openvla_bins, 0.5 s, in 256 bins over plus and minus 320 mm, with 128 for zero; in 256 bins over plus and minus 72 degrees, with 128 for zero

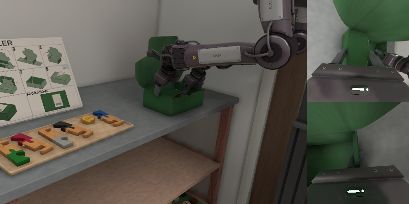R 147 -32 1369, -40 72 57, 67 -19 71, 9. L 40 -64 1175, -15 50 86, 63 -62 47, 74. Base. Camera 422, 8 -94 -32

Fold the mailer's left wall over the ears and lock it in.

128 128 128 128 128 128 0 124 141 133 104 126 137 124 128 128 128
